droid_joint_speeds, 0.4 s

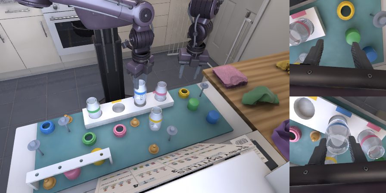R joints 105 4 -109 99 -70 11 155, 398 47 170, 0 0 -100, -50 87 0, 40. L joints 114 56 -120 115 -75 7 124, 429 255 184, 0 0 -100, 39 92 0, 53. Torso joints 774. Base. Camera 905 -137 670, -63 26 -73, 35 94 3

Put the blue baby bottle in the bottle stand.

[-0.03, -0.01, -0.02, -0.02, 0.02, -0.02, -0.01, 0.72, 0.00, 0.00, 0.00, 0.00, 0.00, 0.00, 0.00, 0.52, 0.000, 0.000, 0.000, 0.000]
